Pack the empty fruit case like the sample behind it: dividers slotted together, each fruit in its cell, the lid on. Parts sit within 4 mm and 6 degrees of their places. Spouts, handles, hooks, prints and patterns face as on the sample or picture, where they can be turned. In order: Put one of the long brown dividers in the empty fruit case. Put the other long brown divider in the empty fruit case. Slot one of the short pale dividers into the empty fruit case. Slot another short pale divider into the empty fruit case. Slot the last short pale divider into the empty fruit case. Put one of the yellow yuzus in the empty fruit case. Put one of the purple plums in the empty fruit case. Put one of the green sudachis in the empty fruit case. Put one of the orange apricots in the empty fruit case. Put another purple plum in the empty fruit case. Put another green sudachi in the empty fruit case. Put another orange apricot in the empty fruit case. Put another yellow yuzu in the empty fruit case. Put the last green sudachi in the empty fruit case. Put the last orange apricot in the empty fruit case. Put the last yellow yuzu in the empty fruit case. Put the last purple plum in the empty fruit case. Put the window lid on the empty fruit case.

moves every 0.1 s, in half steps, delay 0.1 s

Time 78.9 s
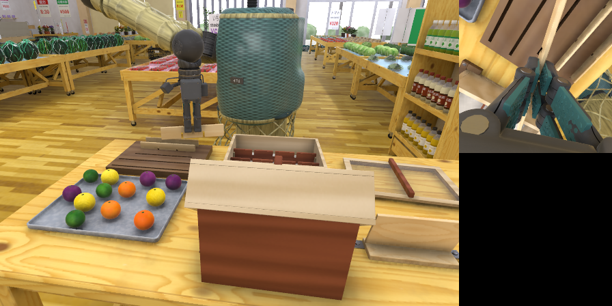C525 R475573456499600500478500598004e387477529

R623500481500454498500
R621502481500456498500
R621500481500456498500
R621498481498456500500
R619500481498456500500
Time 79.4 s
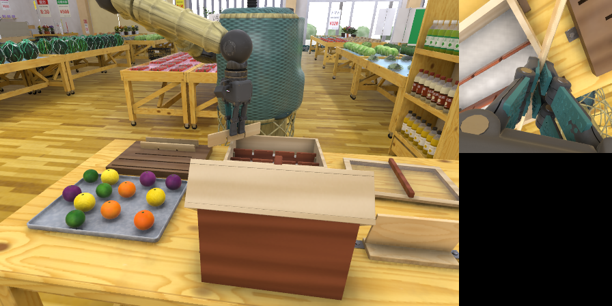C525 R508573451500600500440499580004e409480510

R619500481500456498500
R617500482500458498500
R611502482498460500500
R599504484498464500500
R571510489500472498500
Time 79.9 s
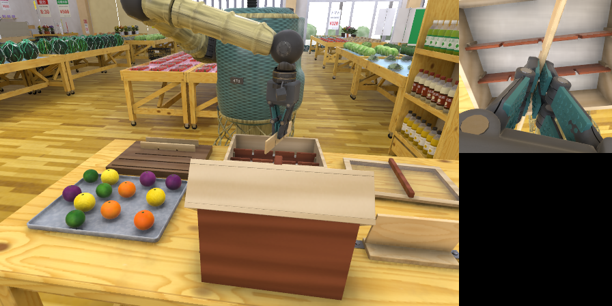C525 R540573446499600500413499549004e435486496

R543514493500484498500
R518508496498494498500
hold
R498498500500500500500
hold
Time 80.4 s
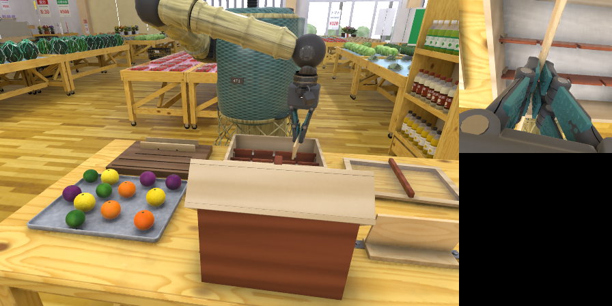C525 R551575445500600499407500536004e444489492

R500502500
R500512500500496500500
R500524500500492500500
R500530500500482500500
R500530500500474500500
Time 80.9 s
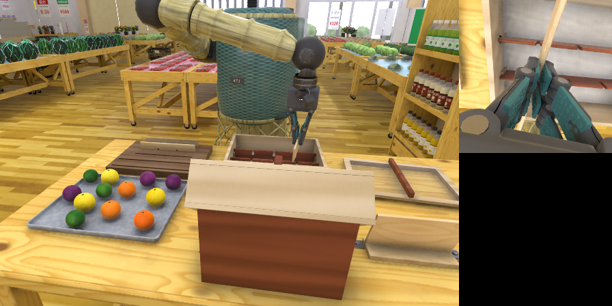C525 R551578445500600500406500533004e444491491

R500530500498476500500
R500530502498482500500
R500532502
R500534500
R498534500500500500500
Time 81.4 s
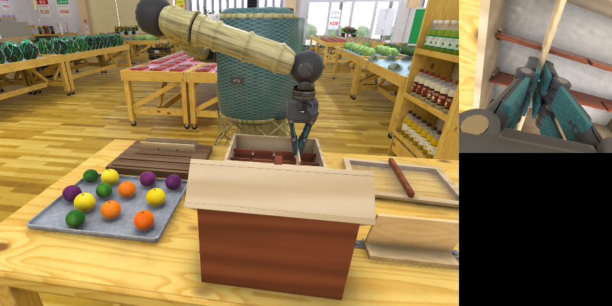C525 R551586445500600499401500516004e444497490

R500532500
R500526500
R500520500
hold
R500504500
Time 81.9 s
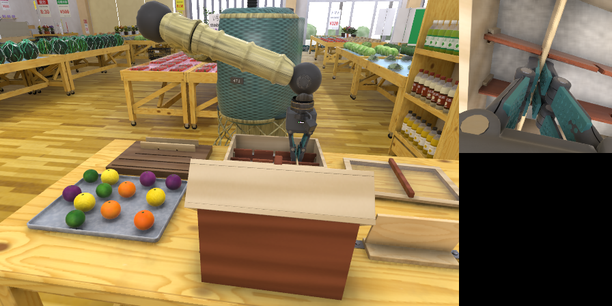C525 R551594445500600500401500516004e445501488

hold
hold
R500502500500500500510
hold
hold
hold
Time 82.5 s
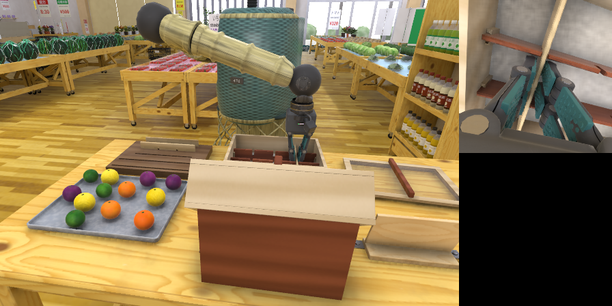C525 R551594445500600500401500516016e445501488

R502484502
R500462500
R486440504500506500500
R465426510500514500500
R432436519500528500508
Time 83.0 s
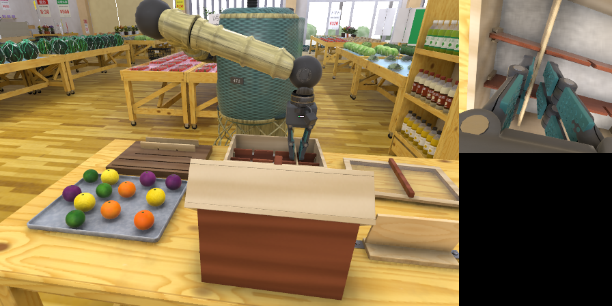C525 R550587445500600500402500518016e443497490

R399468527500544500500
R377494533502554500500
R371502536502556500500
R371500536502556500500e397468565
R373500536502556500500
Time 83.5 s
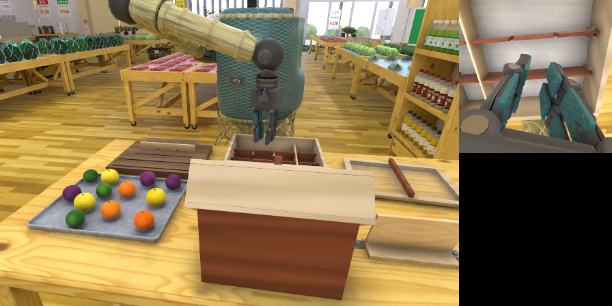C525 R523578452500600499416500555024e419487502

R373500536502556502500
R373502534502554502500
R373502534502554502500
R371500536500556500500
R373500536500556500500
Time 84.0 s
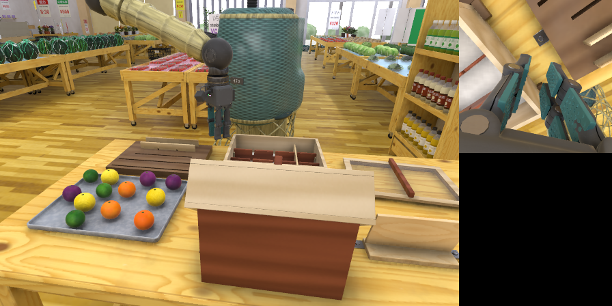C525 R488578461500600500455500589024e393480522

R373500534502556502500
R379504533502554502500
R385510530502550502500
R408520525502540502500
R447528515500524502500
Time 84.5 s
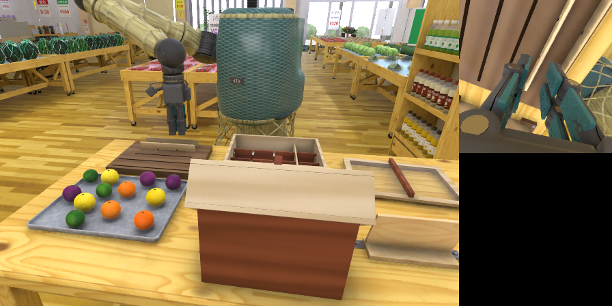C525 R452580471500600500508500600024e370479550

R478528505500510502500
R496514500
hold
hold
R500512500
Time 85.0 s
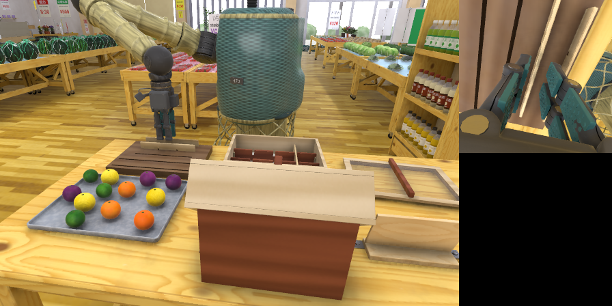C525 R447584472500600500516500599024e369481551

R500528500
R500534500e497522488
R502534500
R502530500
R502524500
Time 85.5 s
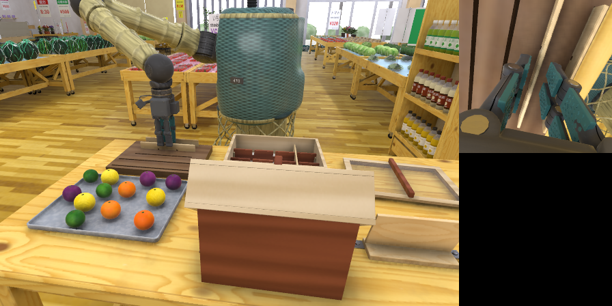C525 R447591472500600500516500599024e368485549

hold
hold
R500500500500500500476
R500500500
hold
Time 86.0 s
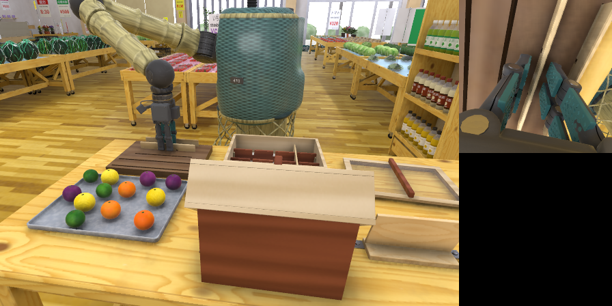C525 R447594472500600500516500599021e368486548

hold
hold
hold
R500482500
R502462500
R506440499500498500500
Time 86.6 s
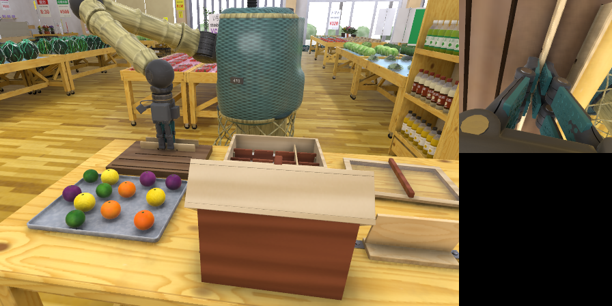C525 R447593472500600500516500599004e368485548

R516426496500494500500
R545422486500480500500
R576434478500466500500
R599460470500458502500
R611486466500452500500
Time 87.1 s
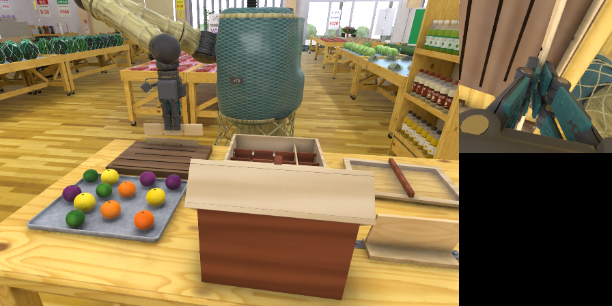C525 R456574470500600500501500600004e373476547

R615498466500448498500
R615500466500448498500e566516415
R613500466500450500500e569518419
R615502468500448500500
R615500468498450498500
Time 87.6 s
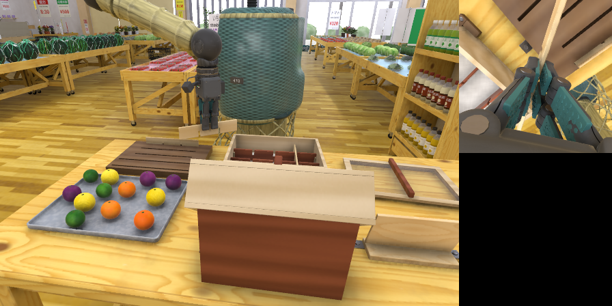C525 R490572460499600501451499587004e397478519

R613500468498450498500
R615500466498448498500
R613502466500450500500
R605502469500454500500
R591504473498458498500
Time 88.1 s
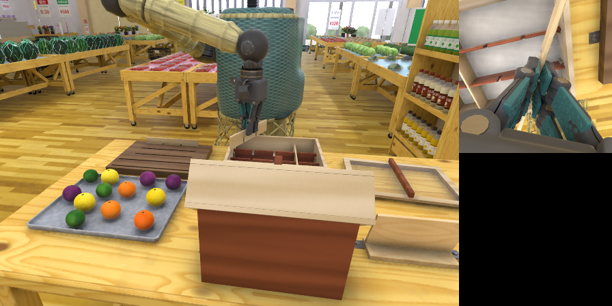C525 R518573452499600500418499558004e416483505

R566508480498470498500
R541512489498482498500
R517510494
R504504500500498500500
R498498500
